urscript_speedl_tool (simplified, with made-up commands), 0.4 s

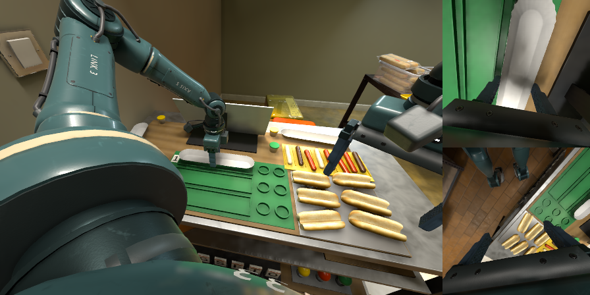R 221 207 151, 0 100 0, -67 0 74, 110. L -22 438 468, 0 100 1, 20 -1 98, 64. Base. Head 48 40. Camera 484, 0 64 77, 100 0 0

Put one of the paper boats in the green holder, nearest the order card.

right: speedl(in_tool([0.000, 0.000, 0.000, 0.00, 0.00, 0.00]), a=5)
right: rq_move(0)
left: speedl(in_tool([0.000, -0.001, 0.018, 0.00, 0.00, 0.00]), a=5)
left: rq_move(110)
set_base([0.000, 0.000, 0.000])
set_head([0.00, 0.00])
